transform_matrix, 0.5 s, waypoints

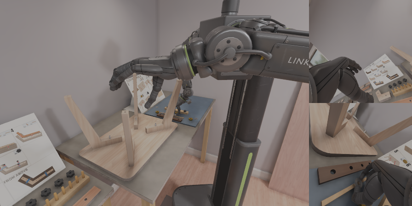R 174 -391 24, 2 0 -100, 100 0 2, 10, tips 15 21 91, 15 51 92, 5 37 55, -9 36 49, -18 34 45. L 419 379 480, 50 -15 -85, -81 26 -52, 67, tips 12 1 105, 17 -79 106, 3 -79 105, -11 -79 102, -23 -80 90. Base. Camera 394 726 605, -6 -92 -39, -100 7 -1
right matrix: 0.002 1.000 0.017 0.174 1.000 -0.002 -0.001 -0.391 -0.001 0.017 -1.000 0.024; gripper: 0.010; thumb: 0.015 0.021 0.091; index: 0.015 0.051 0.092; middle: 0.005 0.037 0.055; ring: -0.009 0.036 0.049; little: -0.018 0.034 0.045
left matrix: -0.301 -0.813 0.498 0.419 -0.954 0.259 -0.153 0.379 -0.005 -0.521 -0.854 0.480; gripper: 0.067; thumb: 0.012 0.001 0.105; index: 0.017 -0.079 0.106; middle: 0.003 -0.079 0.105; ring: -0.011 -0.079 0.102; little: -0.023 -0.080 0.090
base: 0.000 0.000 0.000

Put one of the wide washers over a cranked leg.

right matrix: 0.000 1.000 0.015 0.258 1.000 0.000 -0.002 -0.372 -0.002 0.015 -1.000 0.081; gripper: 0.007; thumb: 0.015 0.023 0.090; index: 0.016 0.047 0.090; middle: 0.005 0.037 0.056; ring: -0.009 0.035 0.050
left matrix: -0.296 -0.814 0.501 0.419 -0.955 0.257 -0.147 0.379 -0.009 -0.522 -0.853 0.480
base: 0.000 0.000 0.001
